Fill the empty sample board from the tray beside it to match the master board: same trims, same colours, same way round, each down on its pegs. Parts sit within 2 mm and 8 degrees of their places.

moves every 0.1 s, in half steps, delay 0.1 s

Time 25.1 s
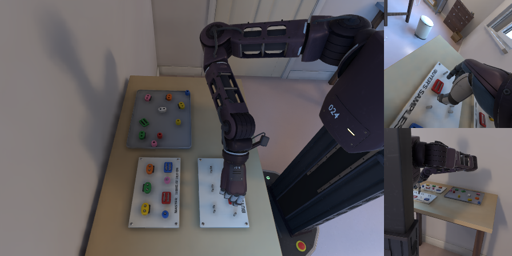C553 R535642305500600500493500400027t512512604i512566605m505536562r492534555l482533549e525582392

R418488563500560500500
R408492569500566500500l500500501
R406496571500568502500
R404496570502568502500e524498547
R407500569502568502500e518496534
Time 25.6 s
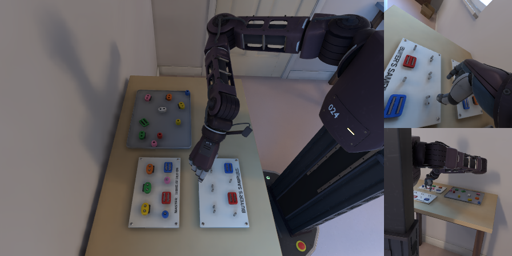C553 R514640321500600500444500417027t513512604i512566605m505536562r492534555l482533550e531583406

R404502570500570500500
R406506571500568500500
R404508570500568500500
R406510571502568502500
R413512564502564502500
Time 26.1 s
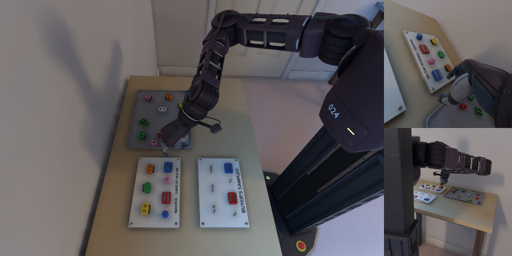C553 R490642338501600499408500460027t513512604i512566605m505536562r492534555l482533550e534583411

R425514554502556502500
R444514541502542500500e492504486
R460512529502530500500e494502489
R479506515502516502500e495500493
hold
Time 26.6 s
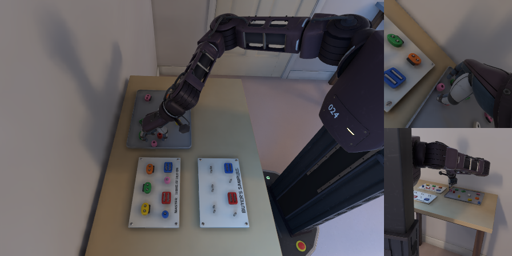C553 R477645348500600500400500492027t513512604i512566605m505536562r492534555l482533550e533585408

R500500498
R502500498500500500500
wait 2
Rt500505500i500495500
R500498498
Rt500505500
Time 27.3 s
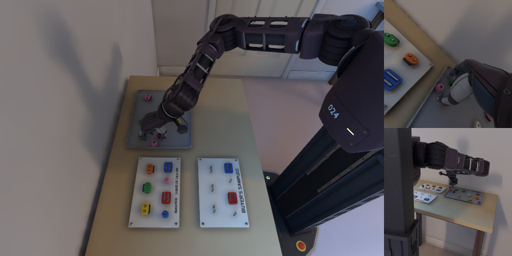C553 R477645348500600500400500492024t513514604i512564605m505536562r492534555l482533550e532585408

R500500498t500504500i500497500
R502512498t500501500i500499500
R502526498t500501500i501498500m500500499r500500499l500500499
R502530498t500501500i500499500m499500500r500499500l501500500
R502522498t500502500i500498500m500500499r500500499l500500499
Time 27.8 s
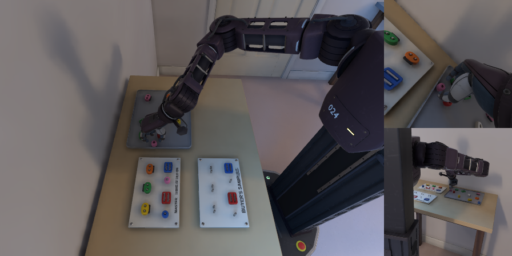C553 R477648348500600500400500492018t513517604i513560605m505536562r492534555l482533550e533587407

R502512498i500499500m500500501r500500501l500500501
Rt500502500i500498500m500500499r500500499l500500499
Ri500499500m500500501r500500501l501500500
Rt500502500i500499500m500500499r500500499l500500499
Ri500499500m500500501r500500501l500500501
Rt500499500i500501500
Rt500504500i500497500
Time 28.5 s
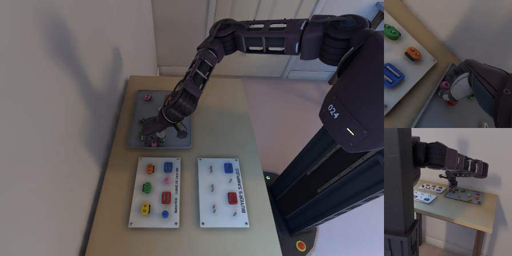C553 R477650348500600500400500492015t513520604i513559605m505536562r492534556l482533550e533588407

hold
hold
Rt499504500i499497500
Ri499497500
Rt500504500i500497500
R502496498t500504500i500496500
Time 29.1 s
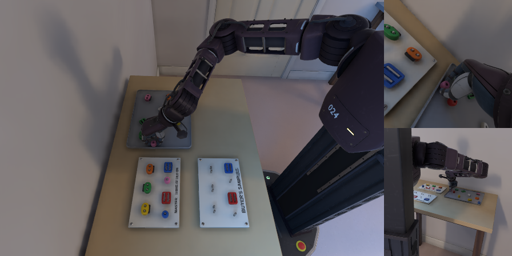C553 R477650348500600500400500492007t512526604i513555605m505536562r492534556l482533550e533588407

R502490498t501504499i501496499r500500499
R502480498t501509497i502490497m500500498r500500498l500500498
R502468500t501514495i502486495m500500497r500500497l501500498
R504462499500498500500
R520466489500490500500t501514495i502486495m500500497r500500498l501500498
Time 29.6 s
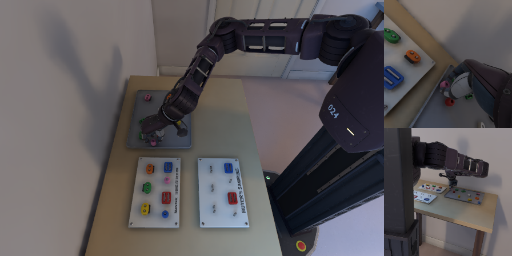C553 R477646348500600500400500492005t513528604i513553605m505536560r492534553l482533548e533586408

R541472477500478500500r500500498
R568478461500466498500m500500497r500500498l500500498
R588480453500456498500e509486520
R597484448500450500500m500500497r500500498l500500498e507488516
R599488447500450500500
